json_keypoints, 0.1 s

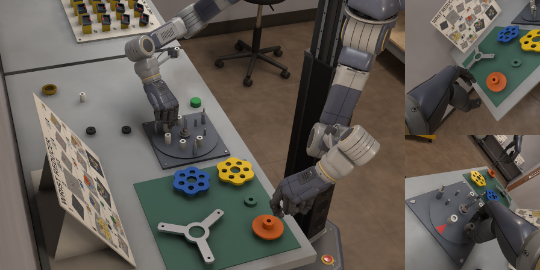R 403 -187 46, 2 1 -100, 0 100 1, 6, tips 15 31 124, 16 60 125, 7 44 66, -10 42 59, -21 40 53. L 441 347 133, 0 0 -100, -82 57 0, 41, tips 15 -19 124, 23 -75 125, 7 -75 126, -10 -40 66, -22 -39 60. Base. Camera 1252 922 1125, -52 -58 -63, -76 64 4
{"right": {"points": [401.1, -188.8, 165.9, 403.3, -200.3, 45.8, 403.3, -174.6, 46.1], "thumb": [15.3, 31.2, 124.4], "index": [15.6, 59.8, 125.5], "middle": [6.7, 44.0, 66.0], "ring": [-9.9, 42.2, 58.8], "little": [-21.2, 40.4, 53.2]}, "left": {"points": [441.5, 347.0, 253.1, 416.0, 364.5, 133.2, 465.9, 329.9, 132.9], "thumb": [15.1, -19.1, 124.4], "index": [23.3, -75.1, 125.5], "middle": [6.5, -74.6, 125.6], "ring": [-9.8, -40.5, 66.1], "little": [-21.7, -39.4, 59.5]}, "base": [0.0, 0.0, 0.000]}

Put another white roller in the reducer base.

{"right": {"points": [401.4, -189.5, 161.4, 403.5, -198.1, 41.3, 403.5, -178.1, 41.6], "thumb": [15.4, 37.1, 123.0], "index": [15.9, 54.6, 124.3], "middle": [6.6, 44.0, 66.2], "ring": [-10.1, 42.5, 58.3], "little": [-20.7, 40.3, 53.2]}, "left": {"points": [441.6, 347.0, 253.0, 416.2, 364.5, 133.2, 465.9, 330.0, 132.9], "thumb": [15.2, -19.1, 123.9], "index": [23.3, -75.2, 125.4], "middle": [6.5, -74.2, 125.6], "ring": [-9.8, -40.4, 65.4], "little": [-21.3, -39.4, 58.9]}, "base": [0.1, -0.1, 0.000]}
